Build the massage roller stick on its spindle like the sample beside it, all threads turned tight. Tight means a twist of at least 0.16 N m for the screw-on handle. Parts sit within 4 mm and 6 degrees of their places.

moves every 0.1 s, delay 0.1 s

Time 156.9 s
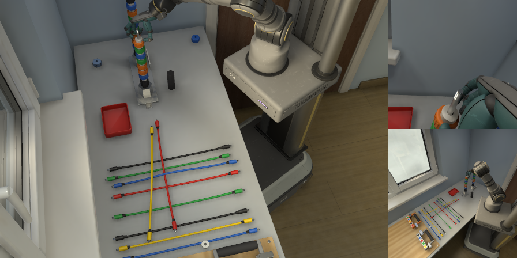C555 R455763522485590460406500535022t514515591i513563592m505537561e538689485

R500500500
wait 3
R504499510t498495500i499505500
R509501521e494499506
R517509533501501499500t499496500
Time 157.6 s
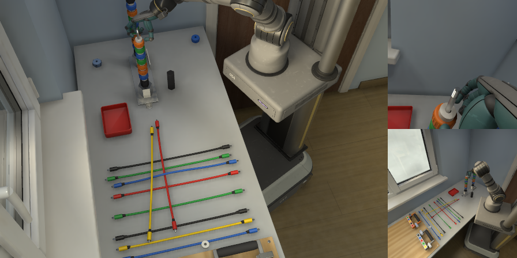C555 R456763524485590460406500535026t512513591i513566592m505537562e538689486

R523520539503501499500t501498500
R528530542504500498500
R529537542505500498500e473509518
R530540541505501498500e468515518
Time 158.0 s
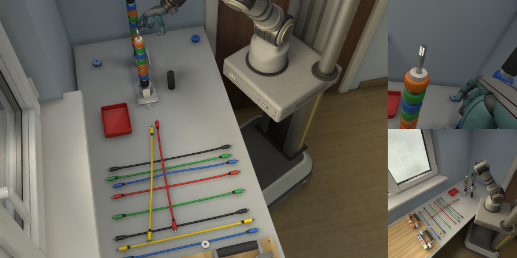C555 R465771539486592463407500536030t513510591i513568592m505537562e533689491

R531541541505501498500e466519520
R531539542506501498500e465522525
R531537544506500497500e466525529
R531535545506500497500
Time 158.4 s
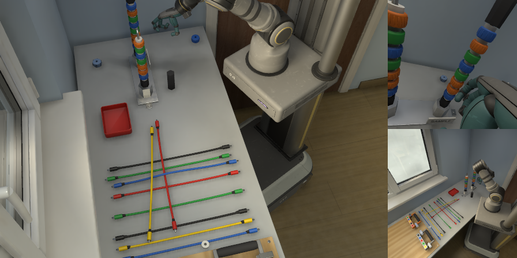C555 R476787554488594470407500537030t513510591i513568592m505537562e520695499

R532535546505500498500
R532534546505500498500
R531534547505501498500
R531534546505501498500e484536545
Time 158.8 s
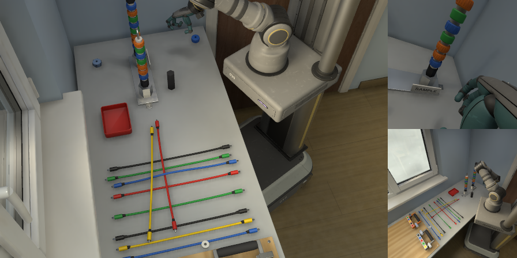C555 R489800572490597476407500536030t513510591i513568592m505537562e509706514

R531535546505501498500e489538546
R531535545504501498500e495538547
R529535543504501498500e501537545
R524533535503500499500
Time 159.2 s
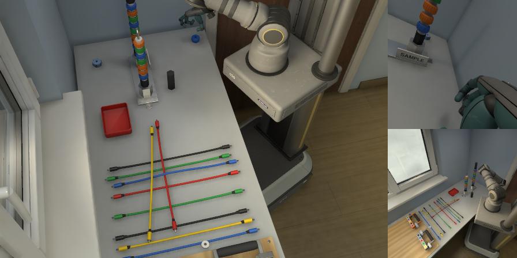C555 R500813590492598481407500537030t513510591i513568592m505537562e505720531

R518529526503500499500
R510518515
hold
hold
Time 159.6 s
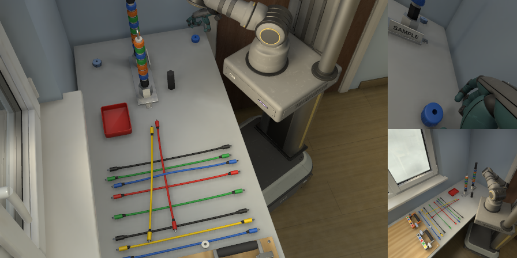C555 R507823599493598483407500537030t513510591i513568592m505537562e507730543

hold
R500499499
hold
hold
R500499499
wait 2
R495509495
R491519492
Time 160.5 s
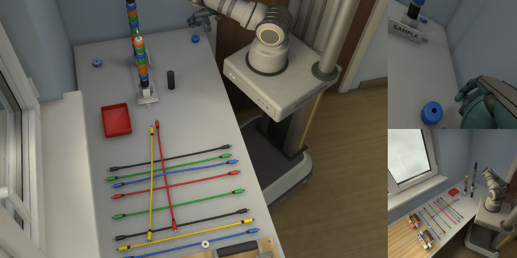C555 R507823599494598484407500537030t513510591i513568592m505537562e507730544

R490523491
R492521493t500503500i500497500
R495515496t501505500i501495500
R498510498t501506500i501495500
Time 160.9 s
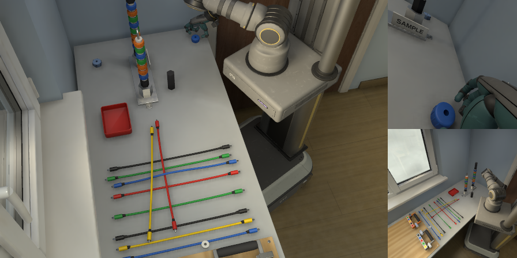C555 R504830596494598484407500537029t513510591i513568592m505537562e506734543

Ri501495500
Ri500495500
Rt500502500i500495500
Ri501495500
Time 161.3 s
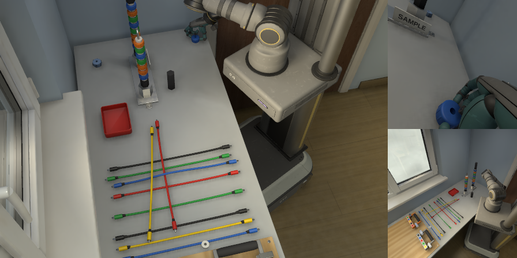C555 R503833596494598484407500537021t514516591i514561592m505537562e506736544

R500500500t500500499i500499500
R499499499i501498499
R497491495t500503499i500496498m500500497
R494480489t500504499i501495498
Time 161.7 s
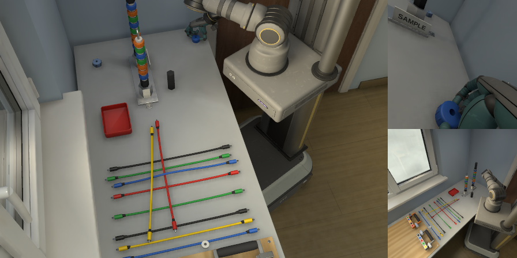C555 R503833596494598484407500537019t514516590i514559592m505537562e506736544

R488468479500501500500t501506499i501494498e493473473
R482460470m500500497e493466461
R477456464500501500500t500505499i501493498e497458454
R476455462500502500500m500500497e504455451
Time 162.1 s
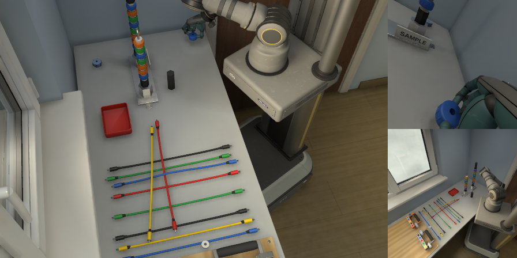C555 R499823589493598484408500538017t514518591i514558591m505537559e504727535

R476453462m500500497
R476453462499502500500
R476452463
R476452464499502500500m500500498
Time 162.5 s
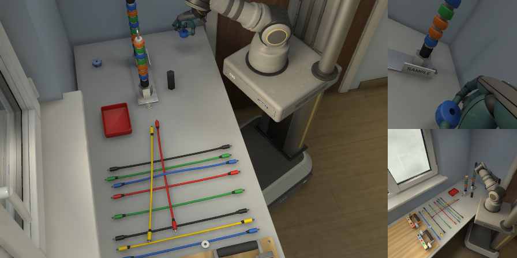C555 R490805575493599484408500540017t514518591i514558592m506537555e507709516

R477451465500502500500e539461457
R477450466500503500500e544466460
R477449467e547471464
R477449467500502500500e546479467
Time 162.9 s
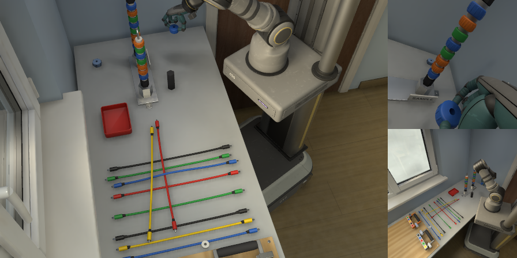C555 R482787562492598484410500543017t514518591i514558592m506537553e521694499

R477449467500503500500e540489466
R476449467e532500464
R475450466500503500500e524508464
R475451465499503500500e518514465
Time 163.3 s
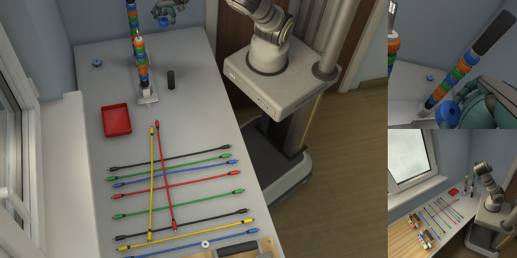C555 R473767550492599485411500546017t514518591i514558592m506537553e537689486

R475452463499503500500e513517469
R474456461e509518473
R473464458500502500500
R472475457500502500500
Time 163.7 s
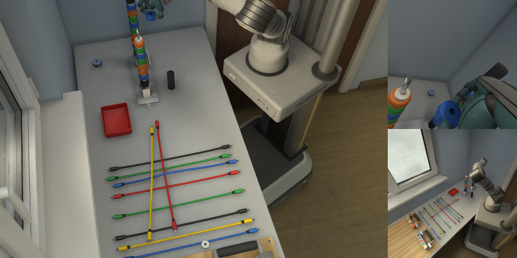C555 R464749536492598485413500549017t514518591i514558592m506537553e542695474

R478493464
R485508476
R492512488
hold
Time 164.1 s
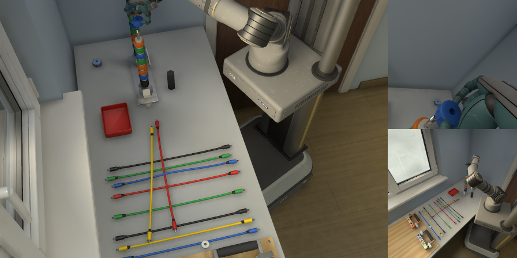C555 R456745523492599485414500551017t514518591i514558592m506537553e543700468

hold
hold
hold
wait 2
R499500501
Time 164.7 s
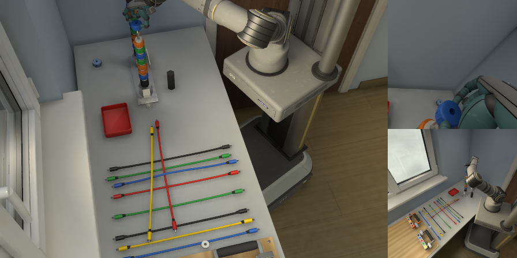C555 R455746522491598485414500551017t514518591i514558592m506537553e543701468

hold
R499500501
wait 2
R500501500
R500503500
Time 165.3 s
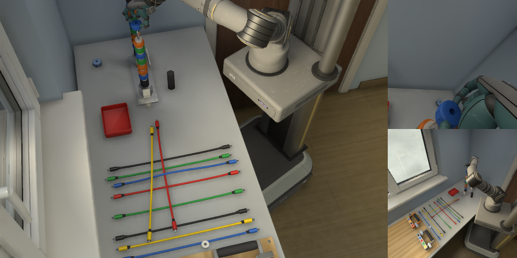C555 R455746522491598485414500551017t514518591i514558592m506537553e543700468

R500505500
R499506500
R499507500
R500508500
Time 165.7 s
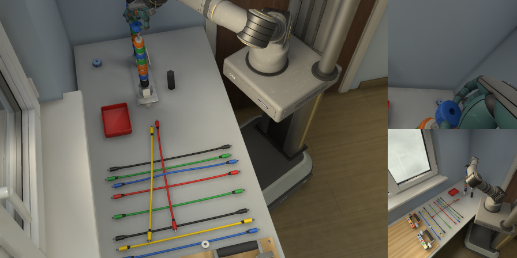C555 R455748522491598485414500551017t514518591i514558592m506537553e543701468

R500512500
R500515500499500501500
R500512501492500505500e500493507
R500505501485500509500
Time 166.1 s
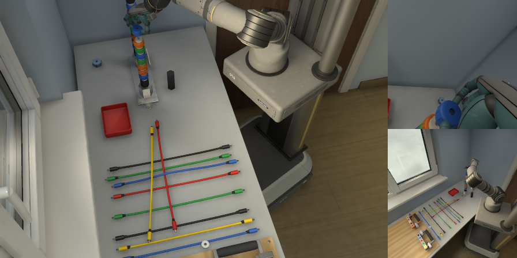C555 R455753522490598484414500551017t514518591i514558592m506537553e543701468

R500501502480500511500
R500501501480500511500
R499502501
R499505500498500502500
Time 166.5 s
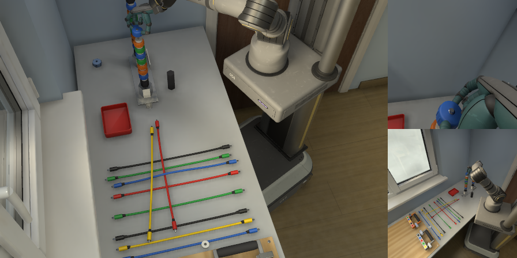C555 R454754522479591464414500551017t514518591i514558592m506537553e543693475

R499508500
R500511500502500499500t500503499i500495499m500501500
R500511500t500501500i500498500m500501500
R500509500t500499500i500501500m500499500
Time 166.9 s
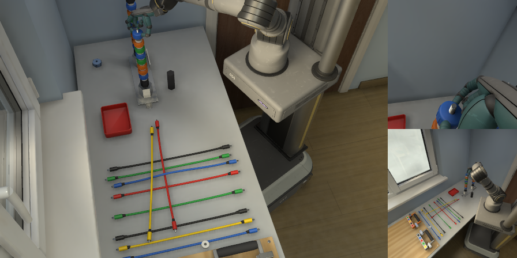C555 R454757522478590462414500550017t514518591i514559592m506537553e543692477

Rt500498500m500499500
Rt500498499i500502499
Rt500497500i500502500
Rt499495500i499507500m500500501
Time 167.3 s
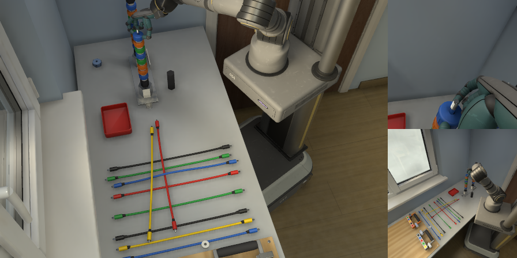C555 R455759522478590462414500551020t514516591i514561592m506537553e542693477

Rt498494500i499508499m500500505
R499500500t499496500i499506499m500500506
Rm500500505
R500499501m500500505
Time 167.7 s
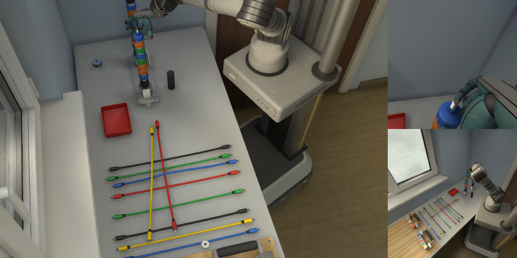C555 R454759522478590462414500551030t513510591i513568591m506536558e542693477

R506497508
R513493515t500503499i500497500
R522483515501499499500t501505499i501495500e511495499
R529475506i500497500e521499490
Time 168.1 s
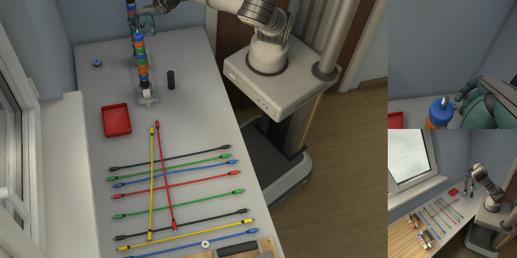C555 R458757525478590462414500551028t513511591i513567591m506536562e543692478

R532477483502496499500t500503500i500498500e532507477
R530485461502494498500t500500501i500498500e541516469
R523496445502492498500t499499500i500499500e544522468
R517506439502491499500t500502499i500496499m500500499
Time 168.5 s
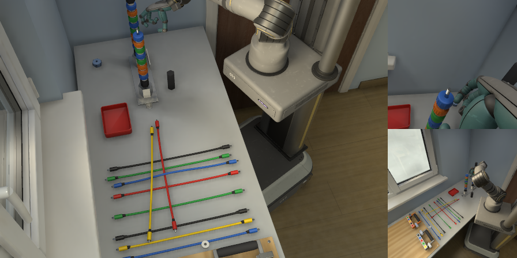C555 R469750517481591464411500546023t513515591i513564591m506536562e553693471

R512514437501491499500t500499500i500499500m499500500
R509519438501491499500t500502500i500497500
R508521438501491499500t501500501i500501501m500500501
R507522439501491499500
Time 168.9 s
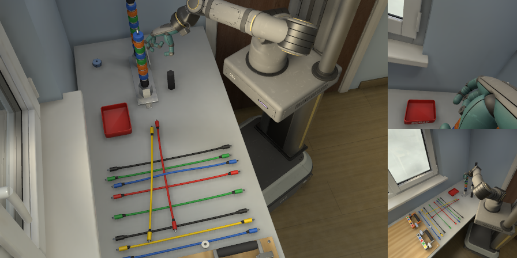C555 R474755494486592464407500536021t513515590i514561591m505536562e569702462

R508523440500491500500i500502500
R508525440500492500500e523517496
R508526441500492500500e520517496
R508527441500492499500e516516496
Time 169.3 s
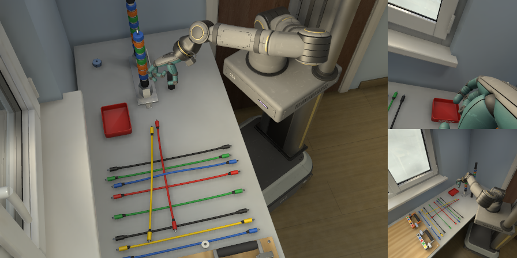C555 R477764471490593463403500525022t514515591i514563591m505536562e580708460

R509528442500491499500e515515496
R511528443501491500500
R512529444501492500500
R513530444500492500500
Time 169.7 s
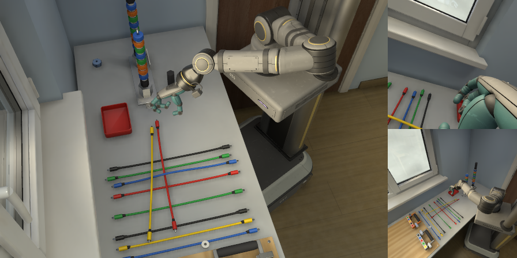C555 R481775449495593464401500514022t514515591i514563591m505536562e585715458

R514531445500492500500
R515531446500492500500e505520495
R516532447501492500500e503523494
R517533447501492500500e501523494
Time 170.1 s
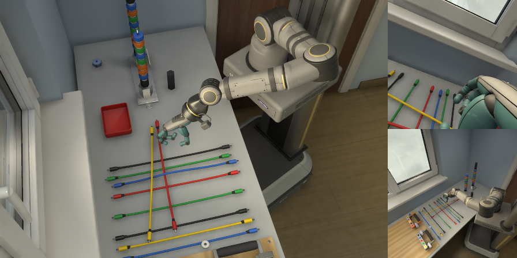C555 R487786428498593464400500504022t514515591i514563591m505536562e588721457

R519534448501492500500e500521495
R520534449500493500500e498521495
R521535450500493500500e497522495
R522535451500493500500e496525495
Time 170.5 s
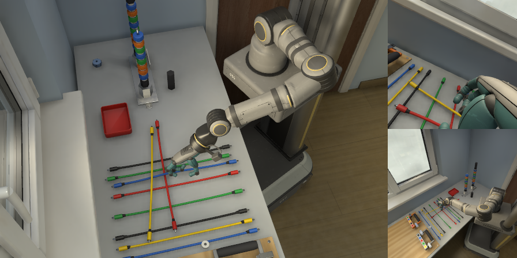C555 R494800408502594466400500494022t514515591i514563591m505536562e588729455

R523536451501492500500e494528495
R523536452501493500500e491530495
R523536453500493500500e491533497
R523536456500493500500
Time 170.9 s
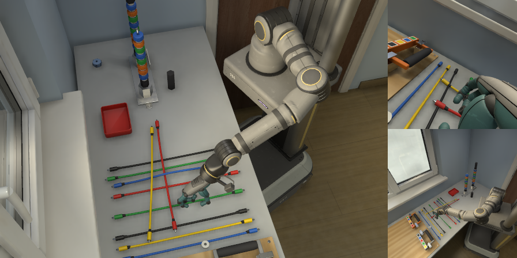C555 R503813389505594468401500485022t514515591i514563591m505536562e586739453

R520533462500494500500
R515528471500496500500
R509517483
hold
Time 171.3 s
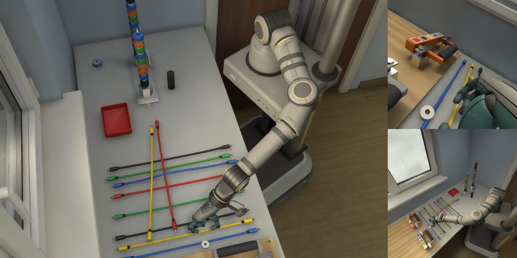C555 R510826376507595469402500478022t514515591i514563591m505536562e582752453

hold
hold
hold
hold
R498508492
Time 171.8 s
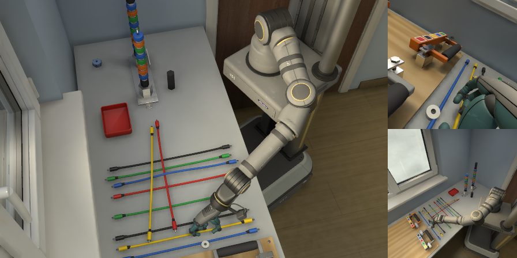C555 R511826375507595468402500478022t514515591i514563591m505536562e581753453

R498517485
R498522485
R498520489t500504499i500497500
R499514495t500506499i500495500
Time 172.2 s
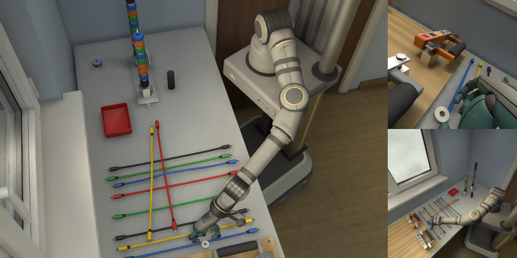C555 R510831371507595468402500478022t514515591i514563591m505536562e575759453

R499509498
R500504500t500503500i500495500
Ri500495500
Rt500501500
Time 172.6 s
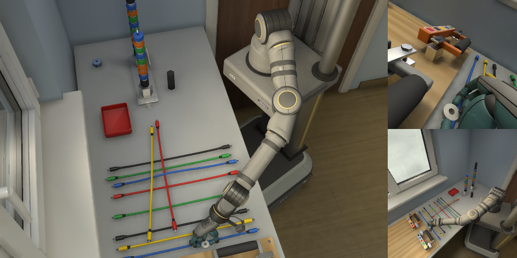C555 R510836369507595468402500478014t514521590i514558591m505536562e571762453

Rt500502500i501495500
Ri500499500
R499499501t500501500i500499499m500500499
R497492507500502500500t500503499i500497498m500500498
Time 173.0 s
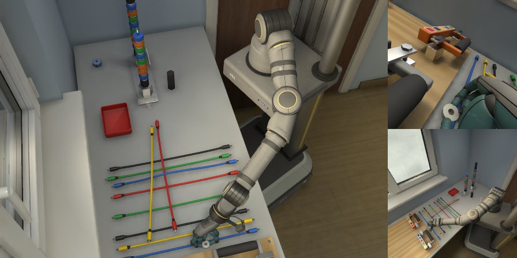C555 R510836369507595468402500478011t514521590i515554592m505536562e572762453

R494483515500504500500i501496498m500500497
R489472529500508500500i501496499m500500497
R485466541500510500500t500501500i500497500m500500497
R482464550500512500500m500500497
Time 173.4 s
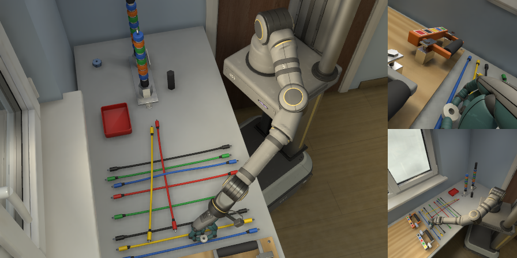C555 R509832373506594468402500481010t514523590i515554591m505536560e577757453

R481463553501513499500t500502499i500496499e525467503
R479463555501513499500t500503499m500500498
R478462554501512500500i501495498m500500498
R477463555501512500500t500504498m500500498e510470504
